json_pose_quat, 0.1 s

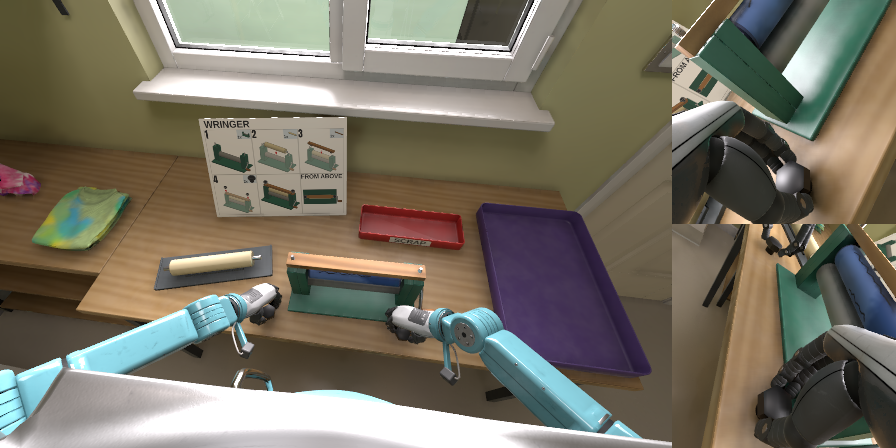R 319 -131 765, 0 -1 -100, 51 86 -1, 32, tips 15 20 125, 21 67 127, 4 68 125. L 337 205 766, 0 0 -100, -90 43 0, 32, tips 15 -21 124, 21 -68 126, 4 -69 125. Base. Head 6 54. Camera 102 8 1495, 58 6 -81, 11 -99 0
{"right": {"position": [0.319, -0.131, 0.765], "rotation": [0.000, -0.262, -0.965, 0.004], "gripper": 0.032, "thumb": [0.015, 0.020, 0.125], "index": [0.021, 0.067, 0.127], "middle": [0.004, 0.068, 0.125]}, "left": {"position": [0.337, 0.205, 0.766], "rotation": [0.001, -0.535, 0.845, -0.002], "gripper": 0.032, "thumb": [0.015, -0.021, 0.124], "index": [0.021, -0.068, 0.126], "middle": [0.004, -0.069, 0.125]}, "base": [0.000, 0.000, 0.000], "head": [0.105, 0.944]}

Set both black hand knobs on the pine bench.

{"right": {"position": [0.320, -0.131, 0.769], "gripper": 0.043, "thumb": [0.015, 0.012, 0.125], "index": [0.021, 0.078, 0.126], "middle": [0.004, 0.076, 0.125]}, "left": {"position": [0.337, 0.205, 0.770], "gripper": 0.043, "thumb": [0.015, -0.013, 0.124], "index": [0.021, -0.078, 0.126], "middle": [0.004, -0.077, 0.125]}}
